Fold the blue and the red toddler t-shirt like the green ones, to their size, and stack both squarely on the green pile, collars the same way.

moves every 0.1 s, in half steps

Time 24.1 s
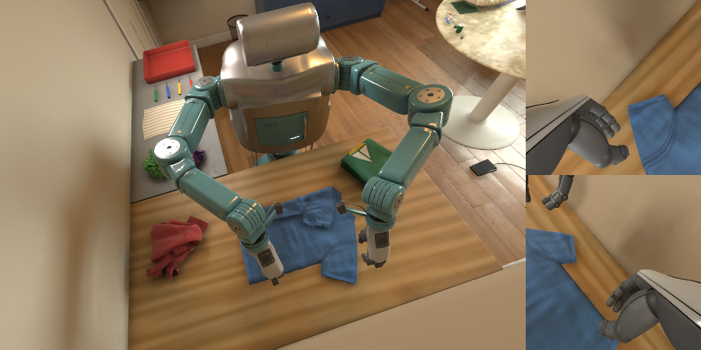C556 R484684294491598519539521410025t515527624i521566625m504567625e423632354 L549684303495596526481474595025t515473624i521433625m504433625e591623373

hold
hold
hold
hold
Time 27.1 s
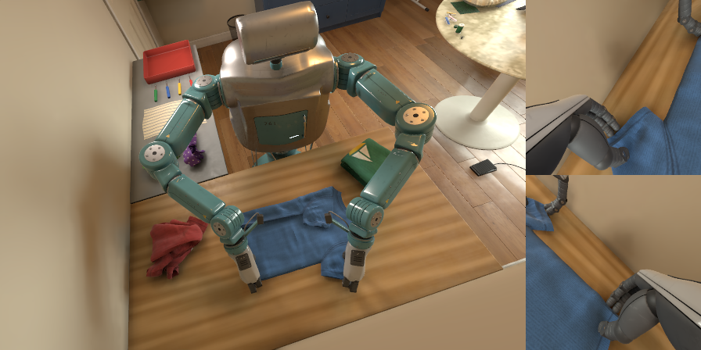C556 R469701290500600500528500404024t514526624i521567625m504565625e406642359 L538702290500600500516500599029t515476624i521431625m504432625e586636369

R497506503t501504500m500495500 L503504505i500504500m500505500
R497506503t501504500i500496500m500494500 L501504506t500497500i500504500m500505500
R497506503t501504500i500496500m500494500 L501504506t500497500i500504500m500505500
R497506503t501504500i500496500m500494499 L502504507t500497500i500504500m500505500
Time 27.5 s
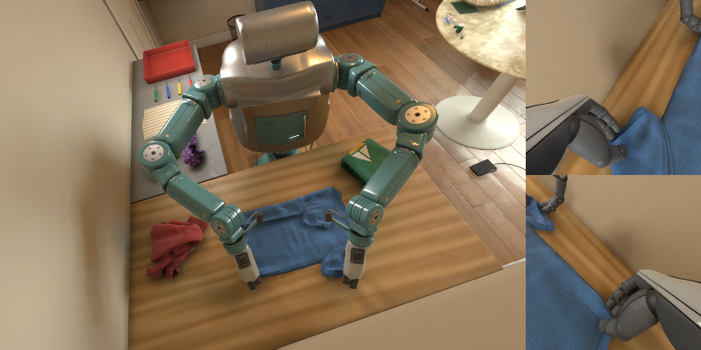C556 R469701291500600500528500404015t515530624i521562625m504558626e406642359 L538702291500600500516500599019t515471624i521436625m504438625e587636370

R497506505t501504500i500496500m500494499 L503504505t500497501i500504500m500505500
R499506506t500504500i500496500m500495500 L501504504t500498501i500505500m500505500
R499506504t500504500i500496500m500496500 L501504506t500497501i500505500m500505500
R499506504t500504500i500496500m500495500 L502504507t500496500i500505500m500505500
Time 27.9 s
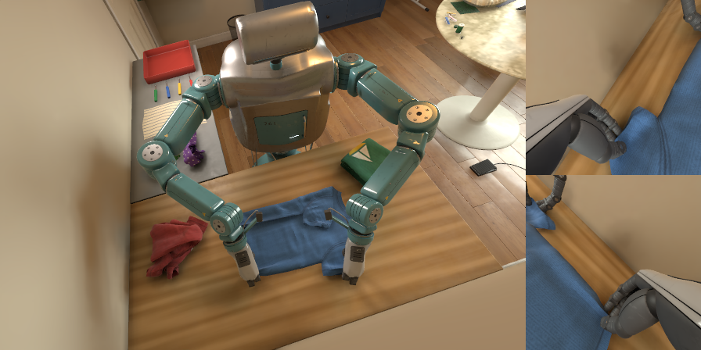C556 R469701292500600500528500404005t515534624i521557625m504552625e405642360 L538702292500600500516500599008t515466624i521442625m504444626e589635370

R497506503t501505500i500496500m500495500 L502504507t501496500i500505500m500505500
R497506503t501505500i500495500m500495500 L503504505t500496500i500505500m500506500
Rt500505500i500495500 Lt500496500i500506500m500506499
Rt500506500i500495500 Lt500496500i500506499m500506499
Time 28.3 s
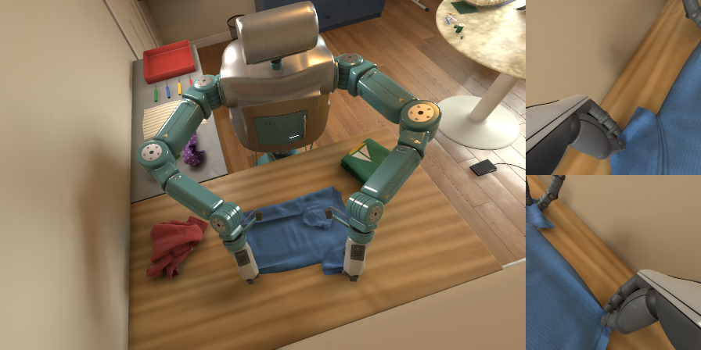C556 R469701292500600500528500404000t515537625i521553626m504549626e404642360 L538702293500600500516500599000t516462625i521446626m504449626e589635371

Rt500502500i500494499 Lt500495500i500507499m500505499
R500508502t501510497i500494498m501495498 Lt500498499i500503499m500502499
Rt503526490i498484493m501490495 Lt501483494i499513495m501508496
Rt505539480i497476487m501485491 Lt503469485i497523489m501513492
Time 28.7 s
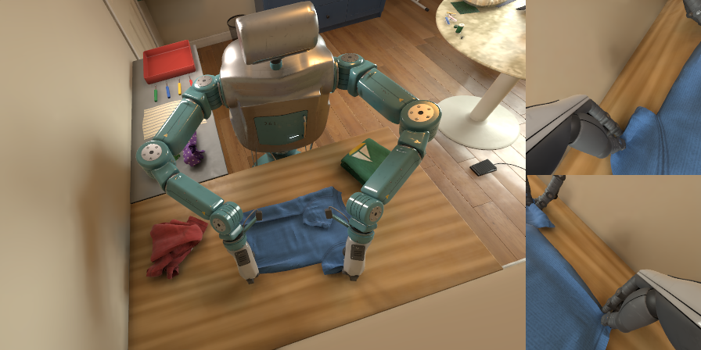C556 R469701293500600500528500404000t515538625i523549625m504549627e404642360 L538702293500600500516500599000t516462625i522448626m504451626e589635371

Rt506542476i496474485m502484490 Lt505459477i496529484m501516490
Rt506541477i495476486 Li496529485
hold
Ri497475486
hold
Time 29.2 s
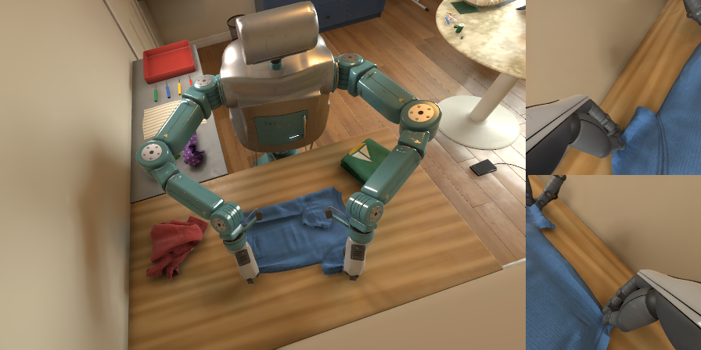C556 R469701293500600500528500404000t513539625i521548625m503548626e404642360 L538702293500600500516500599000t516462625i521449626m505452626e590635371

Li496529484m501515491
hold
hold
Lt505458477
R496506499500502500500 L500504502m502513492
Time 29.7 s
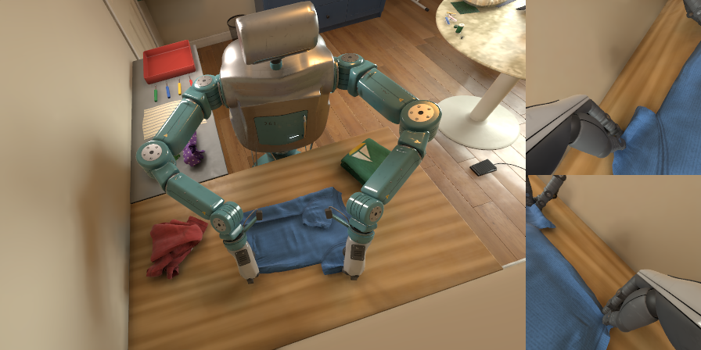C556 R469701293500600500528500404000t513539625i521548625m503548626e404642360 L538702293500600500516500599000t516462625i522449626m504454625e590635371

R496502501498502500500 L499492504498496500500
R497496503496500499500 L499480506496492499500
R497488505492500498500 L498464510494490501500
R496480507488500497500 L496454516492488500500
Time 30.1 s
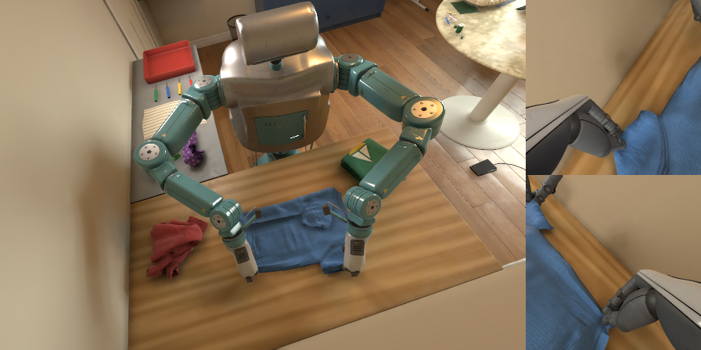C556 R468700293501600496528495404000t513539625i521548625m503548626e402642361 L538696295500600496510504599000t516462625i522449626m504454625e591633371

R496478509488500497500 L495454521492484500500e512468511
R496482509489500495500 L491458527492484500500e510470511
R495486511489500495500 L490462533490484500500e510474511
R495486513488500497500 L488464538490484500500
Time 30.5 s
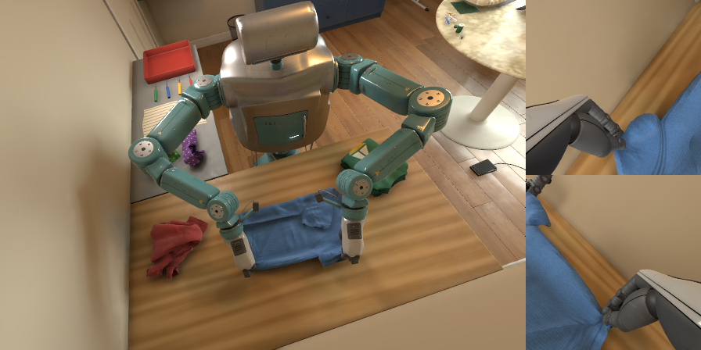C556 R467696295504599487528486405000t513539625i521548625m503548626e398641364 L536687301501599489498511599000t516461625i522449626m504454625e593627374

R496488516490500498500 L488470540490484500500
R496490517490500498500 L488476542492484500500
R494492517488500497500 L485480546492482498500
R493494519487500495500 L484482548490480498500
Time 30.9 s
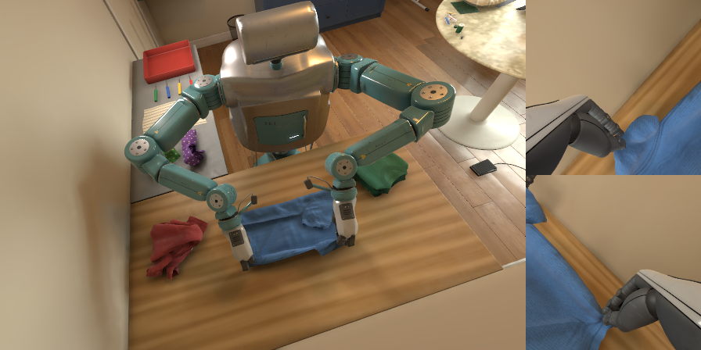C556 R467693299506597479527478406000t513539625i521548625m503548626e393642366 L534682310503598482485518597000t516461625i522449626m504454625e594624375

R493496519489500495500e478504515 L484486550490480498500e483482494
R495496521488500497500e480502514 L484490550490482498500
R493496521488500497500 L484494550489482495500
R493500521488500497500 L482500549489482495500
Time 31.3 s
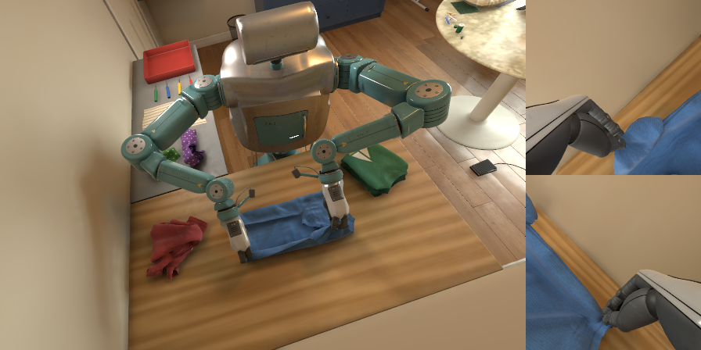C556 R465692303509595470527469409000t513539625i521548625m503548626e389643370 L531680320508596474473527592000t516461625i522449626m504454625e590621373

R493502519489500495500 L481508551489482495500
R495504519489500495500 L483514551489484495500
R493506519488500497500 L484518550489484495500e454506478
R493506521488500497500 L484520548489484495500e441498479
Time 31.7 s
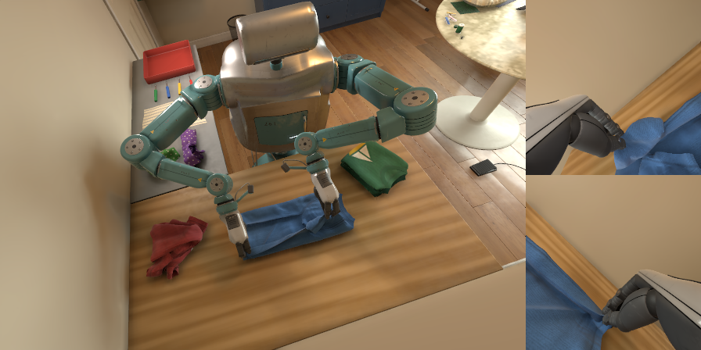C556 R464693307511592462526460412000t513539625i521548625m503548626e385646373 L528683331514593467463536586000t516461625i522449626m504454625e582623369

R493506521490500498500 L485524544489484493500e435496480
R495508521490500498500 L486526542489484493500e435508480
R495512519491500496500 L486532540491484494500e437522480
R495512519491500496500 L485538537491486494500e428510484
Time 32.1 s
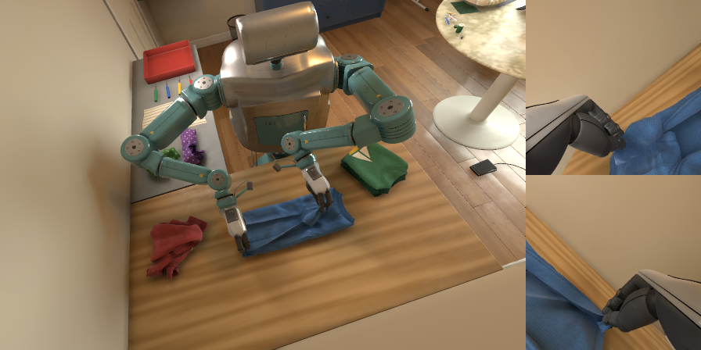C556 R463695311513589456525454415000t513539625i521548625m503548626e382650376 L525689339522590462455544578000t516461625i522449626m504454625e568624365

R494514517490500498500 L486540534489486493500e412494491
R494516515490500498500 L489540528489488493500e412492497
R497514512492500498500 L493534519493490494500e432500500
R498512508494500499500 L497524514497492497500e454504501
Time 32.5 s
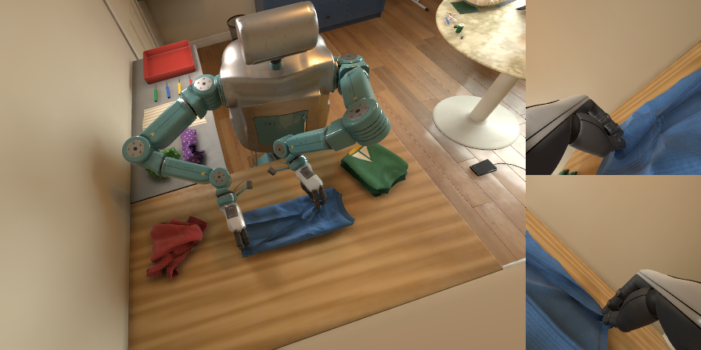C556 R462697313514586450524448418000t513539625i521548625m503548626e381653379 L524695344529586458452551571000t516461625i522449626m504454625e551624364

L498514508e477502501
hold
L500500500
hold
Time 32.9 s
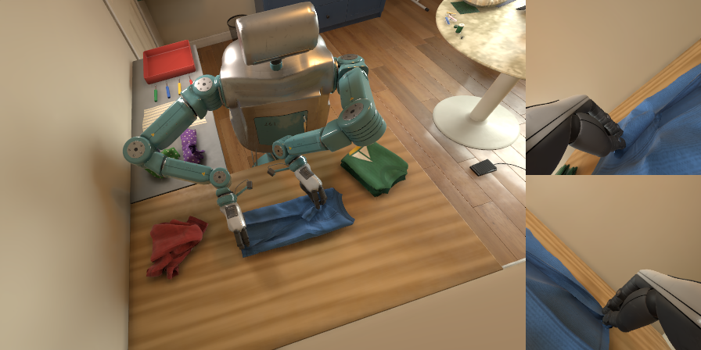C556 R462698314515585449524447418000t513539625i521548625m503548626e380654379 L523697345530586458450551570000t516461625i522448626m504454625e548624364

hold
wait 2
R501500494 L501500496
R502500490502500500500 L502500492
R505500487 L502500490e511508499
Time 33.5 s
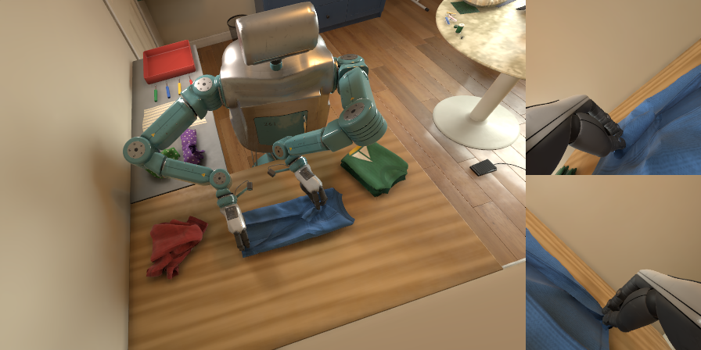C556 R462698312514585450524448418000t513539625i521548625m503548626e381654379 L524697344530586458450551570000t516461625i522448626m504454625e549624364

R505500487502500500500 L502500490e511510499
R505502489504500501500 L504502491e506508499
R503502488 L504500493e506504499
L501500494e506502499
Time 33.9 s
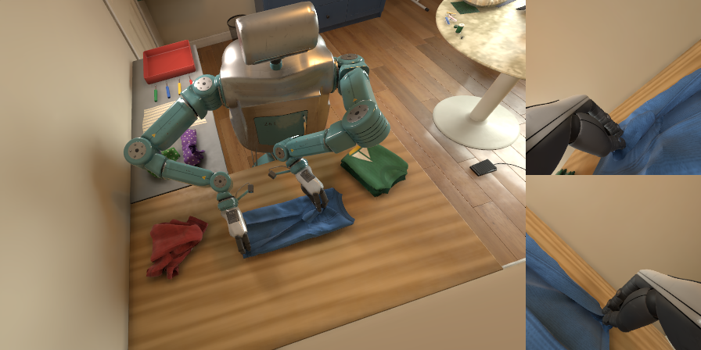C556 R463698310514586452524450417000t513539625i521548625m503548626e382653377 L524697342530586458450551570000t516461625i522448626m504454625e551625364

L500500498e504502499
hold
hold
L500500500498500500500
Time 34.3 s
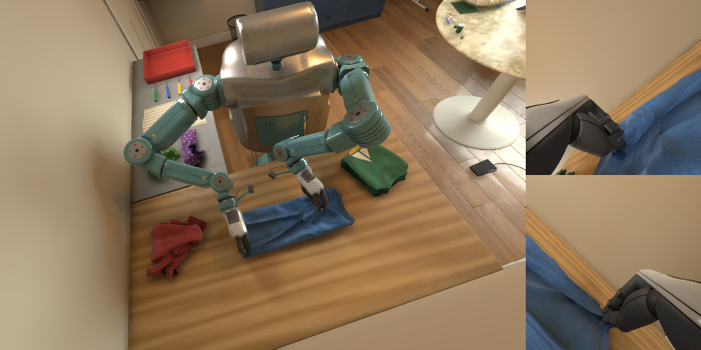C556 R463698310514586452524450417000t513539625i521548625m503548626e382653377 L524697342530586458450551570000t516461625i522448626m504454625e552625364

L500498500
R500498498502500500500 L503490495502504500500
R501496494504500501500 L507480487505508503500
R504492493506500501500 L512470478507510506500
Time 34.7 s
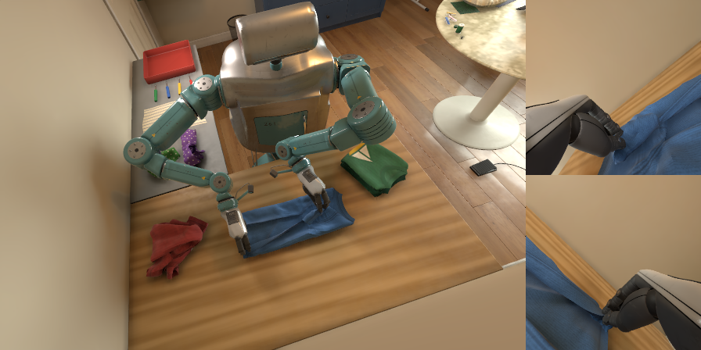C556 R463698309513587453524451416000t513539625i521548625m503548626e383653377 L525694341527587459452549573000t516461625i522448626m504454625e554623364

R504490491506500501500 L515466471509514506500
R504490491506500501500 L516468467511516505500
R503492488506498501500 L517472465511516505500
R503494486506500501500 L518476459511514507500
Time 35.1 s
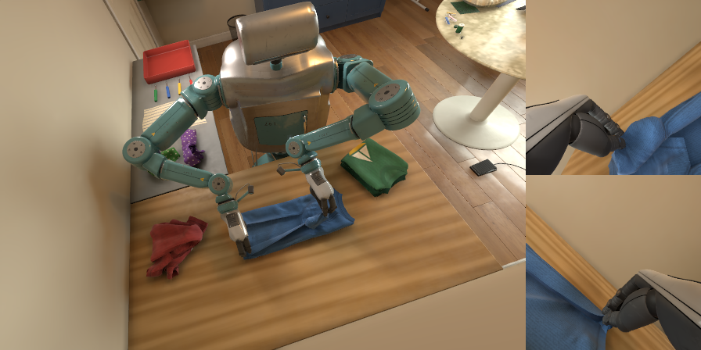C556 R464696307513590457525456414000t513539625i521548625m503548626e384651375 L528688334519591463459541581000t516460625i522448626m504454625e566614368

R504494483506500501500 L519480455511514507500e569492519
R505496487506500501500 L516486461507512504500e556502514
R502498490 L511494474503508503500
R498502501498500500500 L499504504498496500500
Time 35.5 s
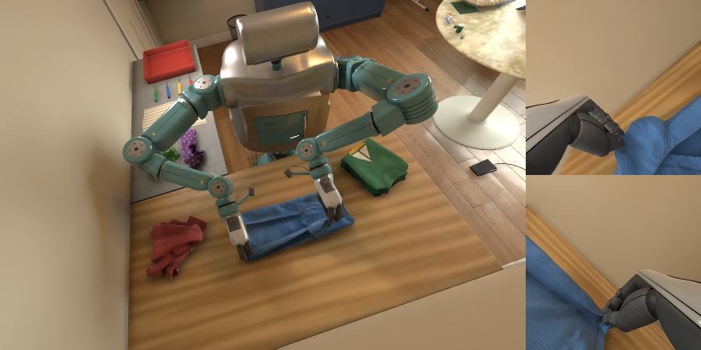C556 R465695305512591460525458413000t513539625i521548625m503548626e386649373 L531686327514593466464537586000t516460625i522449626m504454625e577613370

R495504511494500499500 L490516533491486496500
R494508517492500498500 L483524545487482493500
R496508516492500498500 L484528541487482493500
R497510512492500498500e492506508 L487534536489486493500
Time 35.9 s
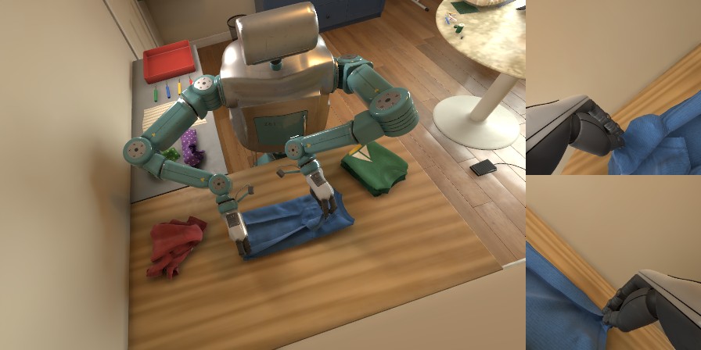C556 R464697308513589455525453415000t513539625i521548625m503548626e384651375 L528691335523589461455545577000t515459624i522448626m504454625e567619366

R495510511492500498500 L489538528491490496500
R496510507494500499500 L491532520493492496500
R499510506496500499500 L495524513495494497500e467524494
L499514506499496498500
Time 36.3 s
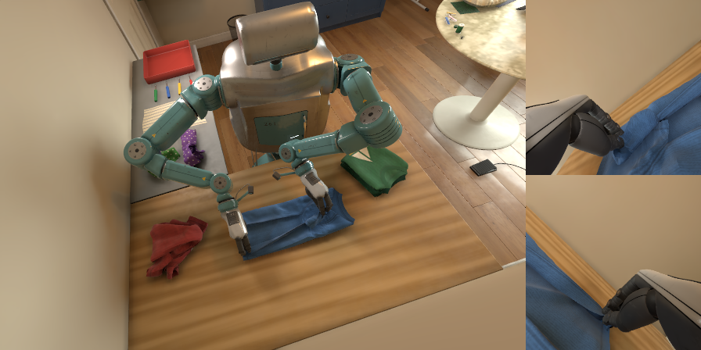C556 R464699309514587452524450417000t513539625i521548625m503548626e383653376 L527697339527587458453550573000t515459624i522449626m504454625e559626364

hold
hold
hold
hold
Lt506462478
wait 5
R500500500t507536481i498480489m502488492 Lt505466481i496526486m502510493
R500498502t504518491i499495496m501500496 Lt503484492i498508496m501498498
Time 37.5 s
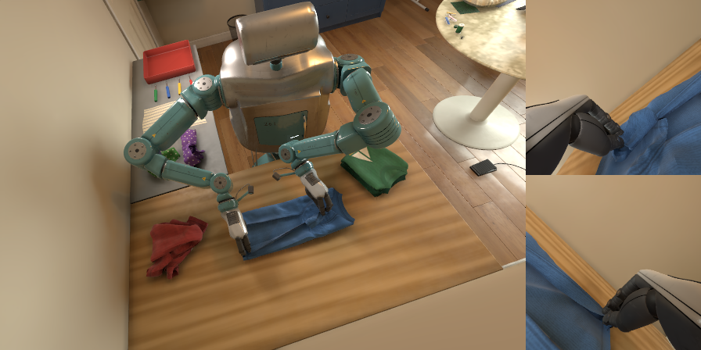C556 R464699309514587452524450417000t513539625i521548625m503549626e383653377 L527697339527587458453550573000t515458624i522449626m503454625e558627364

Rt502496498i500514501m501512498 L500498502t501506499i499492499m500486501
R499498504t502487500i500518501m501512499 Lt500516501i499485500m501482501
R499498504t503484501i500518500m501516500 L500498502t500519502i499485499m501482500
R500498502t501489501i500509500m500510501 L500498502t500513501i500490500m501490500
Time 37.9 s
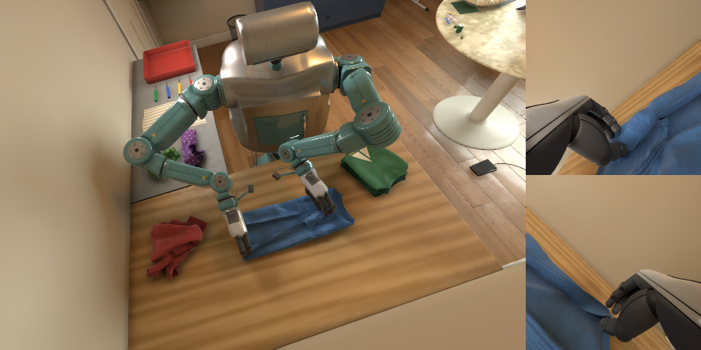C556 R463698310514587452524450417023t515528624i521567625m505565625e382653377 L527697339527587459453550573024t515472624i521433625m504433625e558627364

R500498502t500496501i500502500m500504501 L500498502t500504500i500498500m500497500
R500496502 L500498502
Rt500501500 Lt500499500
Lm500501500
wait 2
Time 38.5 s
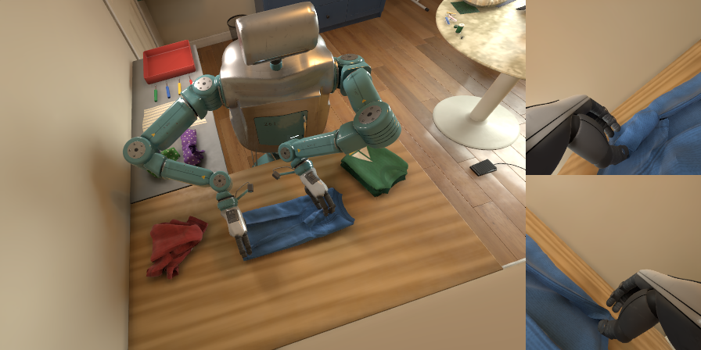C556 R463697310514587452524450417025t516527624i521567625m505567626e382653377 L527696340527587458453550573025t515474624i521433626m504433625e558626364

R495500511504500501500 L493498511503504503500
R492498523510500502500 L486494521509508506500
R490492531514500503500 L481488528516512510500
R490488531515498506500 L481486526520514511500
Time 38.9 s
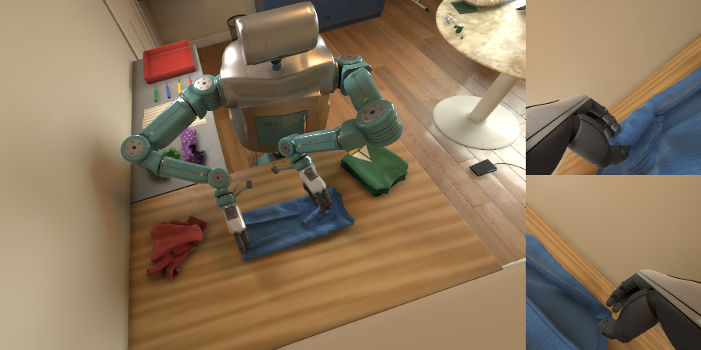C556 R462697314513589457525455414025t516527624i521567625m505567626e381651378 L524695344522590463455543578025t515473624i521433626m504433625e560625364

R491484527517494508500 L484484517518518509500
R490482522518488509500 L488482507519522507500
R489480518520484509500 L491480502519522507500
R488476516518484509500 L492478500517522506500
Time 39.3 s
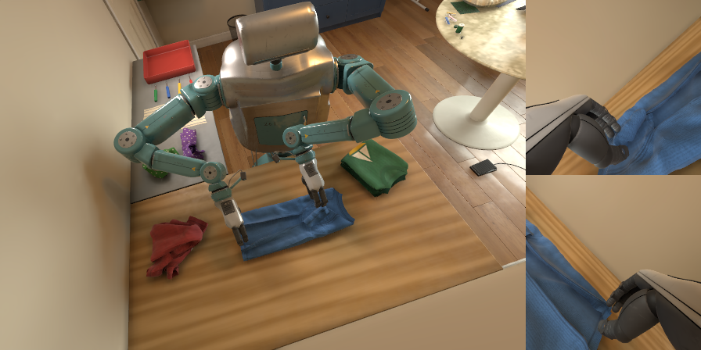C556 R460694319510594468532466411025t516527624i521567625m505567626e378645381 L521692346513595472464531588025t515473624i521433626m504433625e568620366

R486472513518484509500 L492476500517522506500e545470519
R485470511519484507500e491458510 L494474501517524506500e547470526
R486466507519484507500 L494470499517524506500
R485464502518486509500 L497470497517522506500
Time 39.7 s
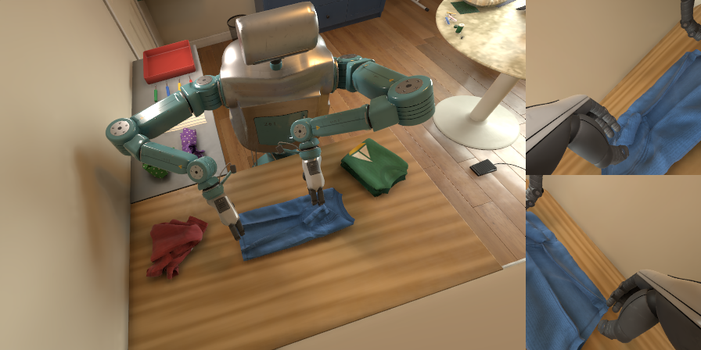C556 R457687323507598484546482413025t516527624i521567625m505567626e376636383 L519686347505599484480516597025t515473624i521433626m504433625e578614371

R488470499515488508500 L497476497514518503500
R494478499511492505500 L499482498510512502500
R496488499506496501500 L499490498
L500496498501502502500
